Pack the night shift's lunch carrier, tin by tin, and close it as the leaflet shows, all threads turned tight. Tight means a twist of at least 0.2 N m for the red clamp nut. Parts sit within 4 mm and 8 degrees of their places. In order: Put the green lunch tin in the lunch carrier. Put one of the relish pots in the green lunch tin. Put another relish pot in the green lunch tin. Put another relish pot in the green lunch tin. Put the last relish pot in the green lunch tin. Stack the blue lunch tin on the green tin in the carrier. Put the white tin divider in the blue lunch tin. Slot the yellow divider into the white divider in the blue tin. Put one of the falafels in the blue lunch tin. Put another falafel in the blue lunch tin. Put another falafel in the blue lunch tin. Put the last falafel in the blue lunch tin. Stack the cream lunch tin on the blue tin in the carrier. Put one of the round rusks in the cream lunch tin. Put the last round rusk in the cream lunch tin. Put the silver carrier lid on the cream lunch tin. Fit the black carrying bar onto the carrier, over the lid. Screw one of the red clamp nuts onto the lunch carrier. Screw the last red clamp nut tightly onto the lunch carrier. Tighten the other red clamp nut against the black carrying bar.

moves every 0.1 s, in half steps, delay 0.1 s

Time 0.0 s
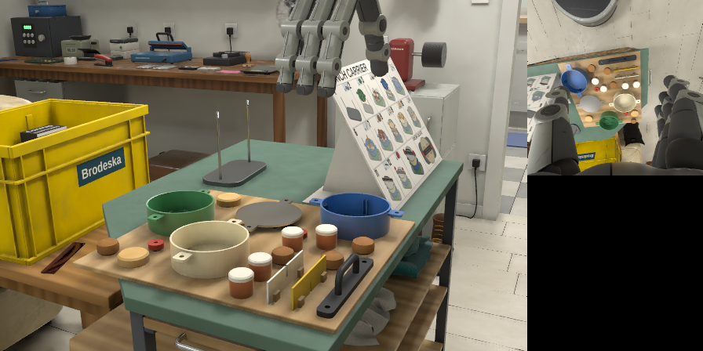C518 R524524440500600500436500423152t500408676i530590678m500590678r470590678e615417433

hold
B500500496
B500500484
B500500468
R500500504 B500500453
R502500505 B500500442
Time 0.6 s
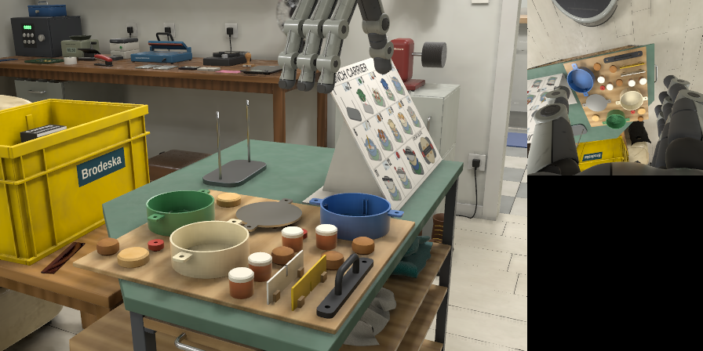C518 R528524453500600500429500429152t500408676i530590678m500590678r470590678e618417437

B500500435
B500500431
B500500431
B500500435
B500500442
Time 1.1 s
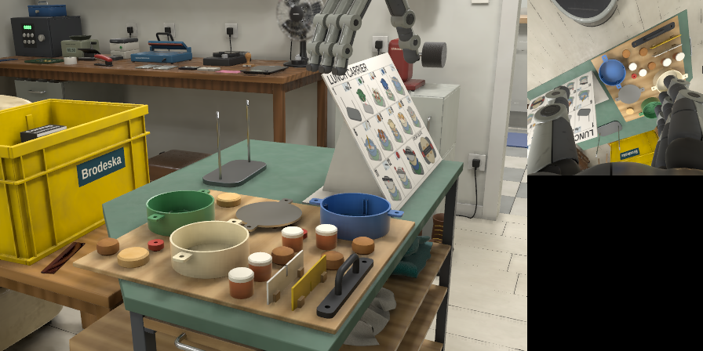C518 R544524489500600500414500450152t500408676i530590678m500590678r470590678e627417450

B500500453
B500500467
B500500482
R497500497
hold
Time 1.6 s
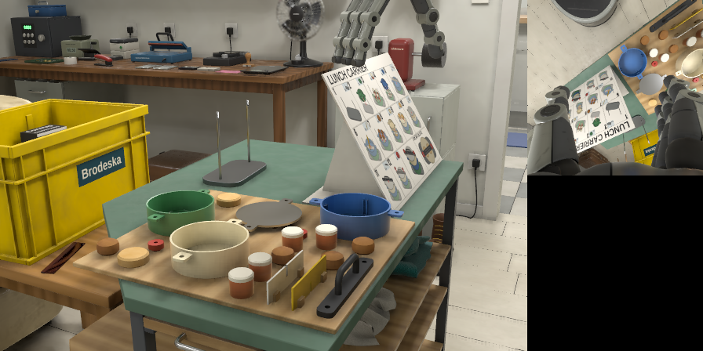C518 R554524502500600500409500460152t500408676i530590678m500590678r470590678e632417455

hold
hold
hold
B503500500
B513500500
